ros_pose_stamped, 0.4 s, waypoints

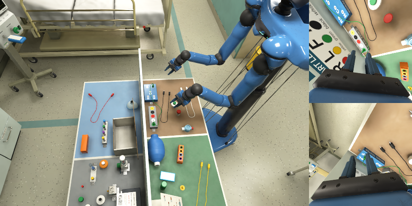R 566 -100 171, 49 -3 -87, -70 59 -41, 32. L 513 254 225, 52 -3 -85, -68 59 -43, 32. Base. Camera 634 1004 1338, 1 -56 -83, -100 -9 4
right_pose: {position: {x: 0.5657, y: -0.0997, z: 0.1712}, orientation: {x: -0.436, y: 0.863, z: -0.128, w: 0.221}}
right_gripper: {position: 0.0317}
left_pose: {position: {x: 0.5133, y: 0.2536, z: 0.2252}, orientation: {x: -0.431, y: 0.860, z: -0.133, w: 0.237}}
left_gripper: {position: 0.0317}
base: {forward: 0.0000, left: 0.0000, turn_left: 0.000}

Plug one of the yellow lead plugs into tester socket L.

right_pose: {position: {x: 0.5660, y: -0.0994, z: 0.1711}, orientation: {x: -0.436, y: 0.863, z: -0.128, w: 0.221}}
left_pose: {position: {x: 0.5136, y: 0.2534, z: 0.2250}, orientation: {x: -0.431, y: 0.861, z: -0.133, w: 0.237}}
base: {forward: -0.0071, left: 0.0169, turn_left: -0.006}
